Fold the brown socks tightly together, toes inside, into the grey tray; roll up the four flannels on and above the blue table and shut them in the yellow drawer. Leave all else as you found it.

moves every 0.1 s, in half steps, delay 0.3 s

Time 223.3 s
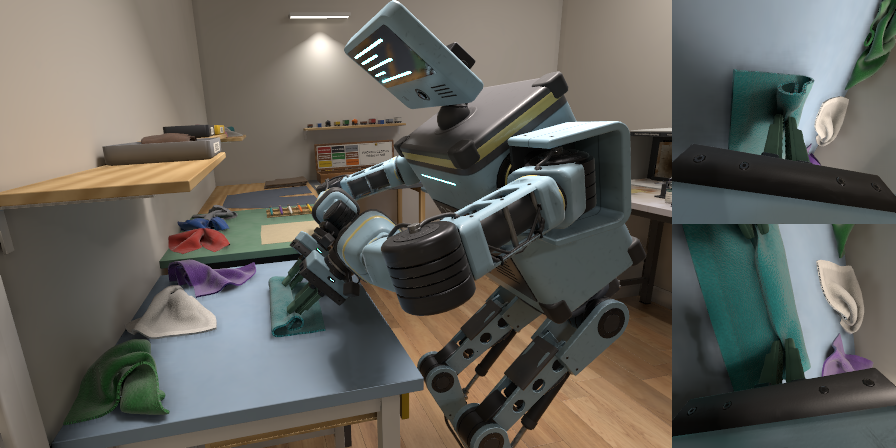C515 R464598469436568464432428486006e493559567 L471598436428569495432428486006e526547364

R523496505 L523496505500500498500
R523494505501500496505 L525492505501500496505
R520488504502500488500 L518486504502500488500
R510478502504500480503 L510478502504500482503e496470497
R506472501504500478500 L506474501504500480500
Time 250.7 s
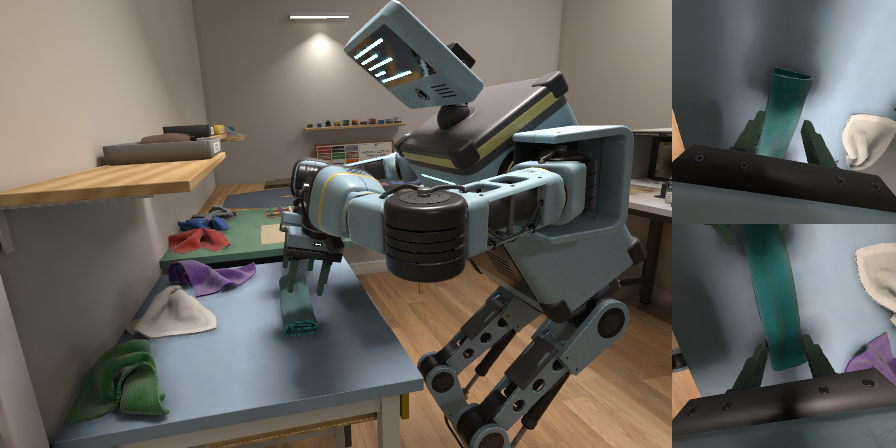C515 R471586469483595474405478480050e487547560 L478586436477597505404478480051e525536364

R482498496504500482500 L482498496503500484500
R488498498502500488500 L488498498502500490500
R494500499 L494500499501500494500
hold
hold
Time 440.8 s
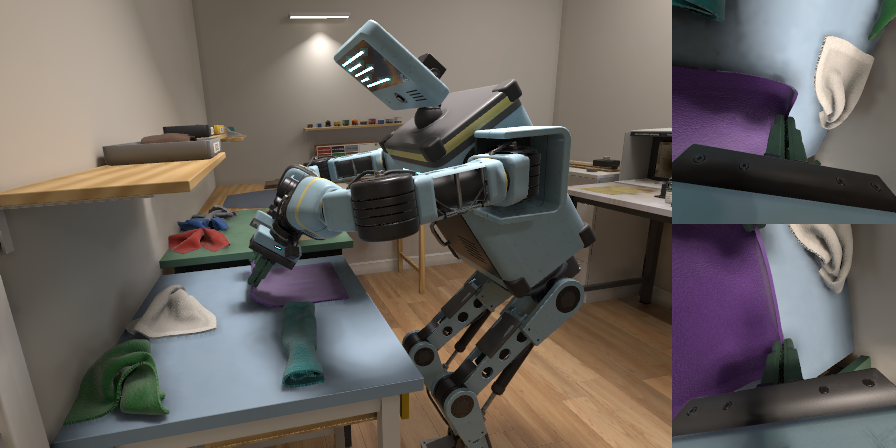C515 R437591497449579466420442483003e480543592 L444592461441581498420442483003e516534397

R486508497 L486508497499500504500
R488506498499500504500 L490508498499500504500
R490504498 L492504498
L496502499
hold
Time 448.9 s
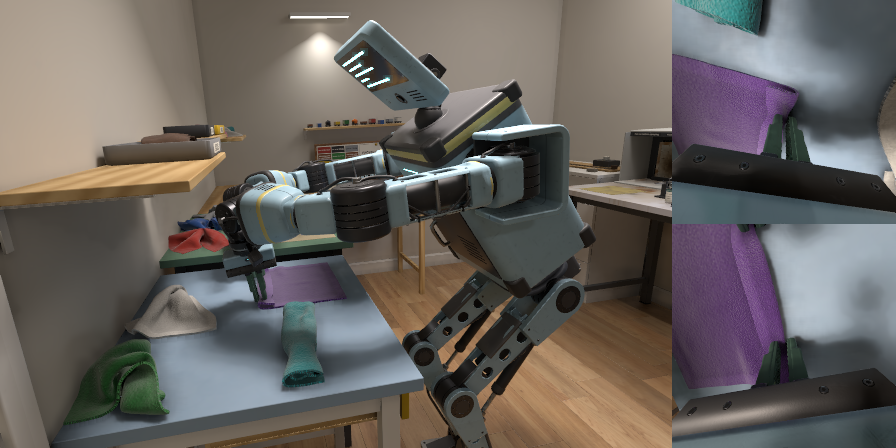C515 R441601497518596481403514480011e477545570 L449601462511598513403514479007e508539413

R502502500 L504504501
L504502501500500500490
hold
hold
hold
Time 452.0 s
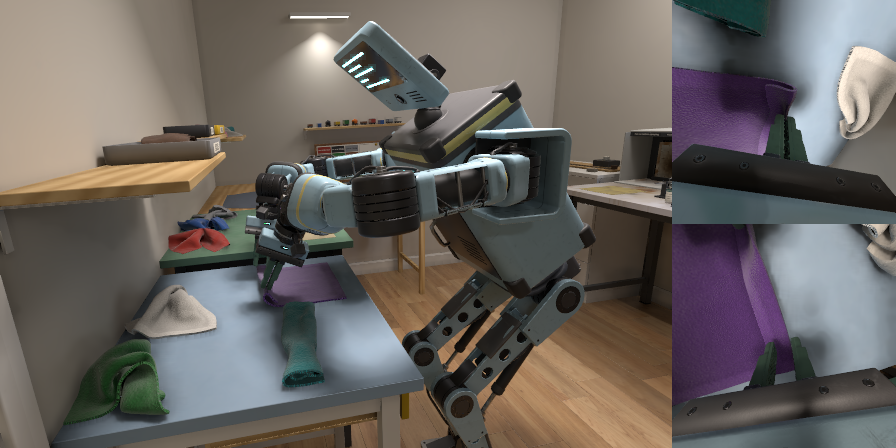C515 R443594497486596475404481480026e478542585 L452594462456590501412457482004e516533396

R492514498506498471500
R498520500504500478500
R502522500502500490500
R502518502
R500514502
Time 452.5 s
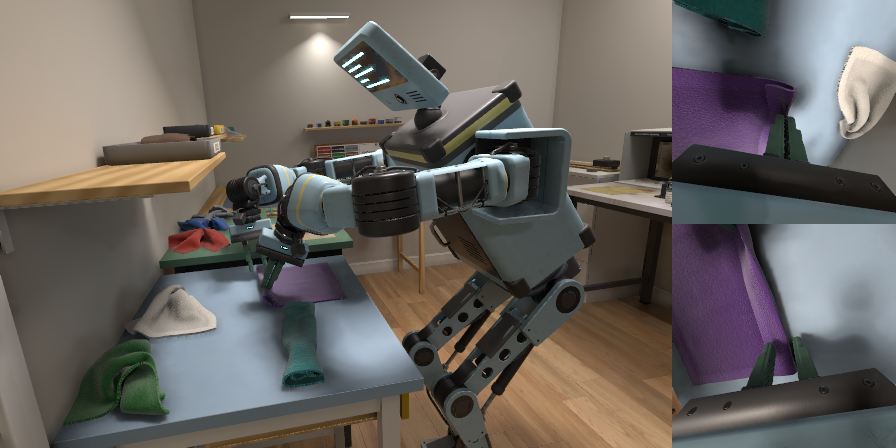C515 R441597497515597480403511479026e476543573 L452594462456590501412457482004e516533396

hold
hold
hold
hold
R500502500
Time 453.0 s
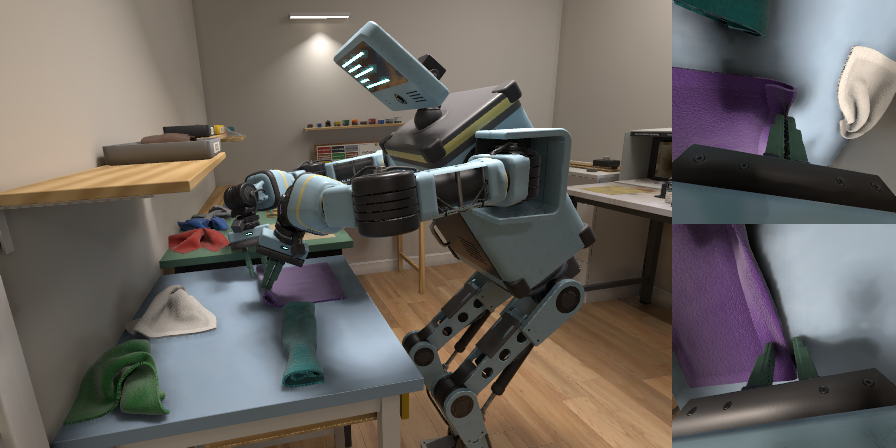C515 R442601497518596481403514480026e476545571 L452594462456590501412457482004e516533396

R500504500
R500504498
R500504498
hold
R502504500500500498495
hold
R502502500500500500492
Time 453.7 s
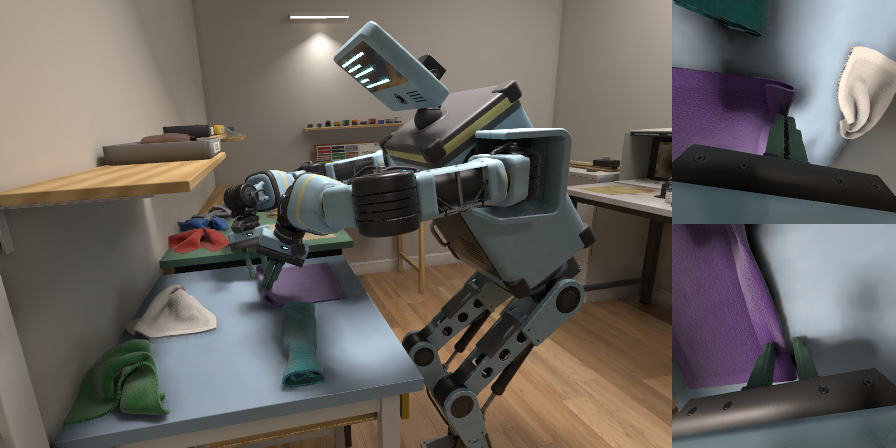C515 R442601497518596481403514480026e477545571 L452594462456590501412457482004e516533396

R504502501
R504502501500500502493
hold
R504504501500500500497
hold
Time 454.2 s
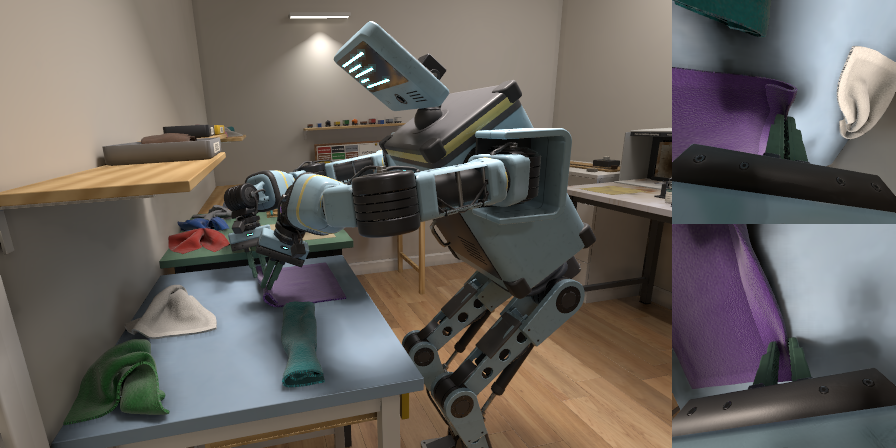C515 R442601497518596481403514480016e477545571 L453594462456590501412457482004e517533396

R504504503
R504504503
R504504503
R504504503502500500490
hold
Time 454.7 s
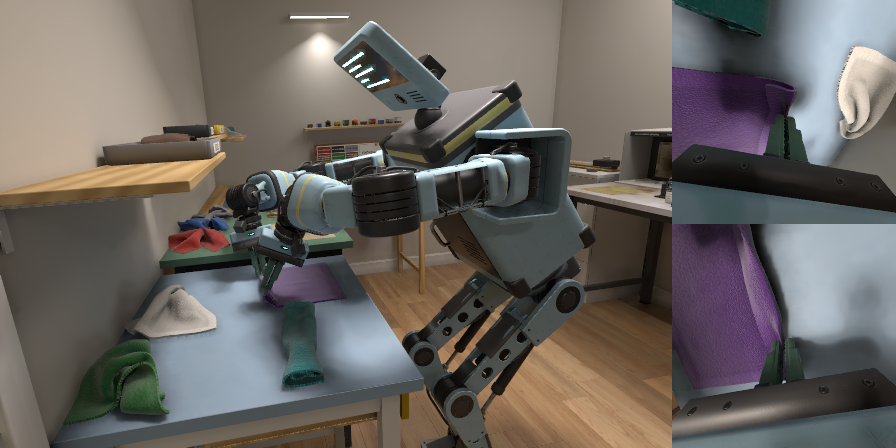C515 R443601497518596480403514480006e477545572 L452594462456590501412457482004e516533396

hold
R500504500
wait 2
R500500502499502506500 L500500500500500502500
R500494502497502514500
R499490504496500522500 L498500500499500504500
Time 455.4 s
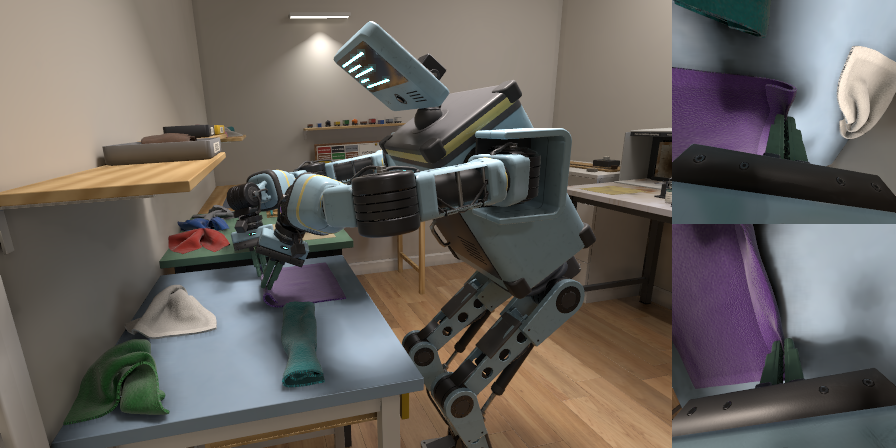C515 R444601497518597481403514479005e477545572 L453594462456590501412457482004e516533396

R497486504494500527500
R500486502494500529500 L500500500499500504500
R502488500494500529500 L500500502499500504500
R502490500494500529500 L500500500499500504500
R502490500494500529500 L500498500499500506500
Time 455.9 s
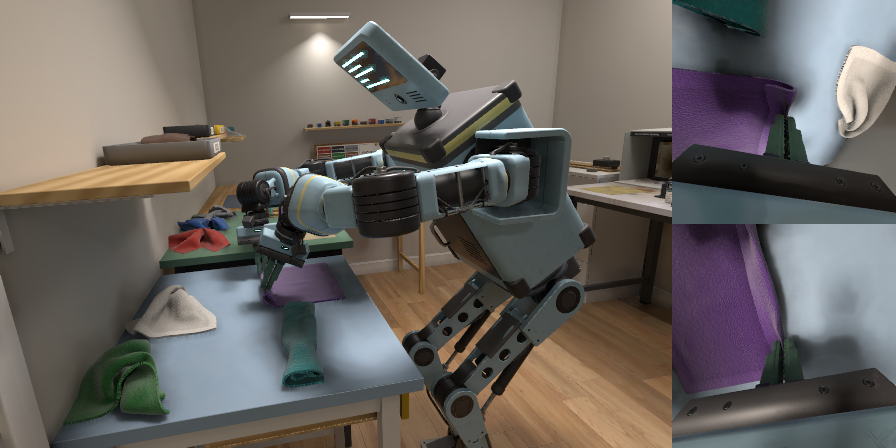C515 R443599498503598478402499480004e477544579 L452594462454589501413455482004e517533396

R504492501494500529500 L502498500499500506500
R504492501494500529500 L502498500499500506500
R506496501494500529500 L502498500498500508500
R506498499494500529500 L502498500498500512500
R506498501494500531500 L504500499497500514500
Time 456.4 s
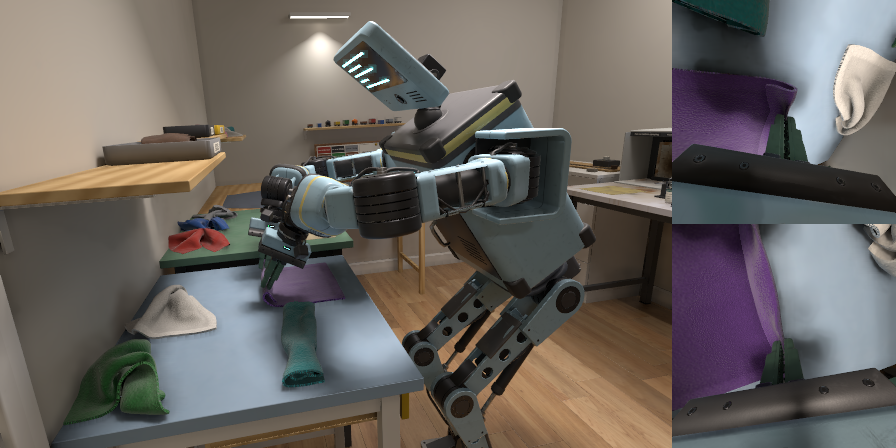C515 R444596498477593473406471481004e478543588 L452594462450587500415451482004e517533396

R506498501494500529500 L504500499497500516500
R504498501495500524500 L504500501497500514500
R502498500496500518500 L504498503498500510500
R502500500498500510500 L502498500499500506500
L500500500
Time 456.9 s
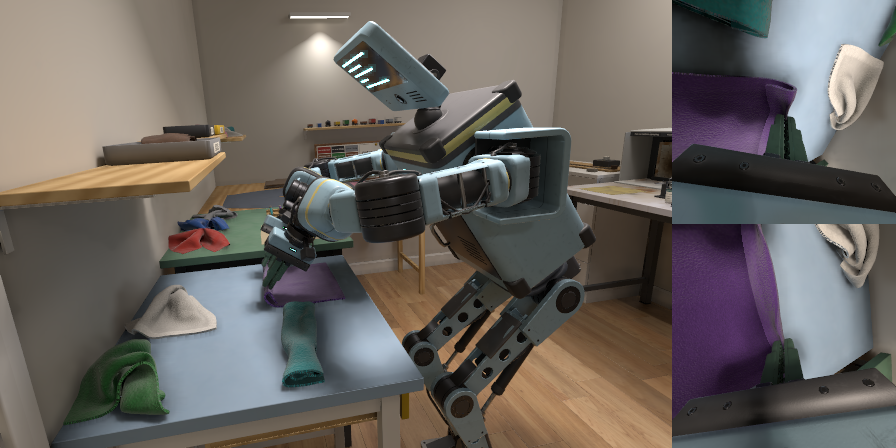C515 R446595498452582467418445483004e480546593 L453593462441581499420442484003e518534394

hold
hold
hold
R502496500 L502496500
R506492501500500502500 L506492501500500502500
R510490502499500504500e500490502 L512492502
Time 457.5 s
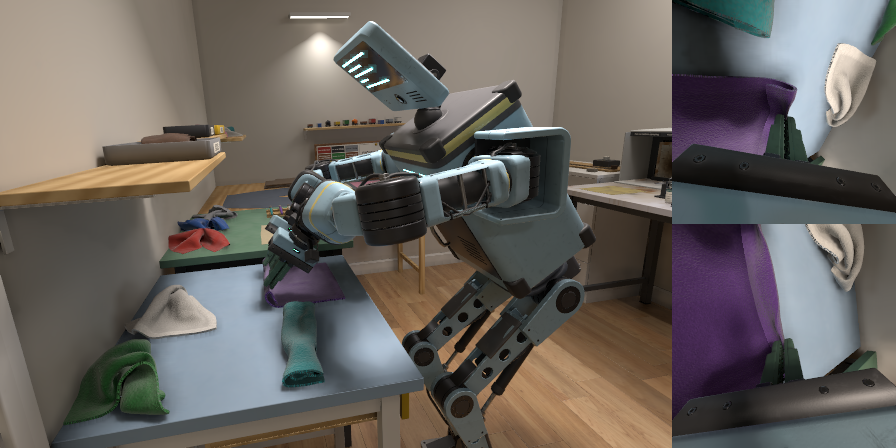C515 R446595498446577466423439484004e481547594 L454593463438578498423438484003e518535394

R514490501499500506500 L516492503499498504500
R518494502 L518494504
R518500504499500504500 L520500504499500504500
R518502504 L520504504
R518506504499500504500 L520506504499500504500
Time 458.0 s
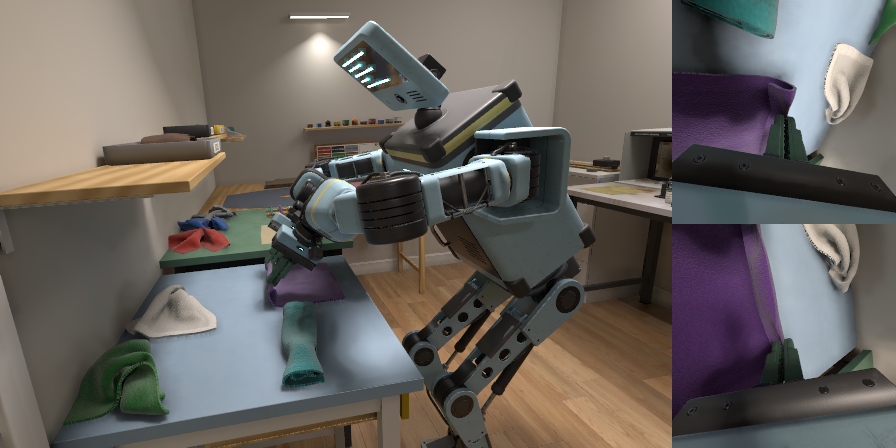C515 R449593498444575465424437484004e481546595 L457591463436577497424437484003e519534394

R516508503 L520508504e500500500
R516510503 L518512504
R514510503 L516512503
R514512503 L516514503
R514514503 L514516503
